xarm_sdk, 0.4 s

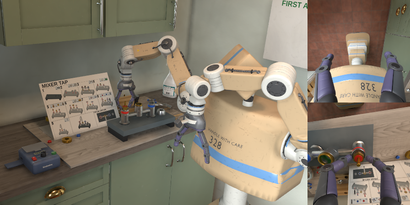R 73 -696 179, 0 0 -100, 99 -17 0, 35, tips 0 -26 146, 0 26 147. L 283 -31 273, 0 0 -100, 0 -100 0, 126, tips 0 75 146, 0 -74 147. Base. Camera 1129 688 864, -63 -69 -35, -75 66 6
right.set_servo_cartesian([72.7, -696.4, 178.6, 179.9, 0.1, 80.4])
right.set_gripper_position(235)
right.move_thumb(0.0, -26.0, 145.9)
right.move_index(0.0, 25.5, 147.0)
left.set_servo_cartesian([283.1, -31.3, 273.2, -179.9, 0.1, 0.0])
left.set_gripper_position(850)
left.move_thumb(0.0, 74.6, 146.0)
left.move_index(0.0, -74.1, 146.5)
base.move(0.0, 0.0, 0.0)

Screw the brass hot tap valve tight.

right.set_servo_cartesian([72.6, -696.8, 177.9, 179.8, 0.2, 130.2])
right.move_thumb(0.0, -26.2, 145.9)
right.move_index(0.0, 25.4, 147.0)
left.set_servo_cartesian([282.9, -31.4, 273.3, -179.9, 0.1, 0.0])
base.move(0.2, 0.1, 0.0)
